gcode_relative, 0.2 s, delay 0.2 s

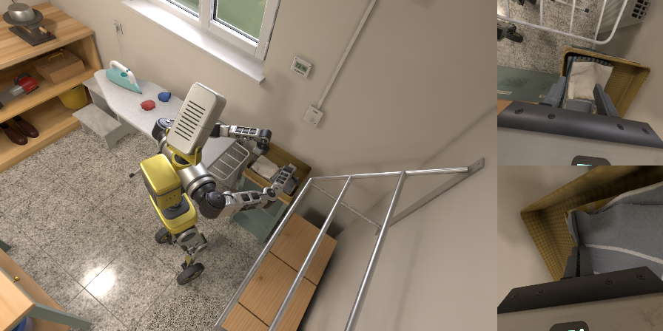R 693 -139 855, 56 17 -81, -76 -28 -58, 3. L 525 19 975, 9 8 -99, 93 34 11, 53. Base. Camera -256 -605 2195, 45 39 -80, 80 -57 18

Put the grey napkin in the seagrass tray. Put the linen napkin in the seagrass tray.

T1 G91 G1 X0.5 Y-0.2 Z-0.1 A0.0 B0.0 C0.0 S0.0
